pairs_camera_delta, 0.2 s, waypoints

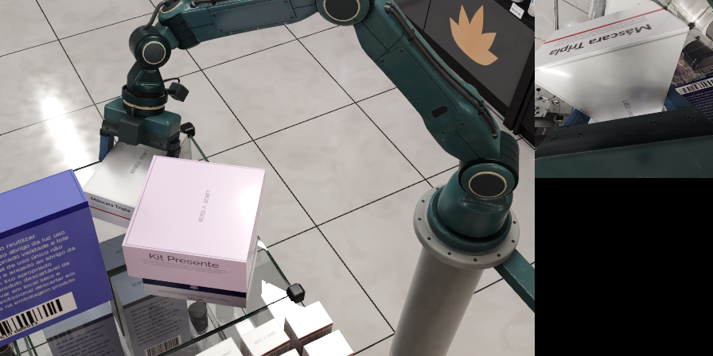R -210 2 1135, -17 89 42, 93 28 -22, 98. Camera 1860, 2 -66 -75

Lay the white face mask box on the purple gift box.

position x=-9 y=-26 z=-18 rotation rx=-0.1 ry=+2.7 rz=+3.0 grip=-5
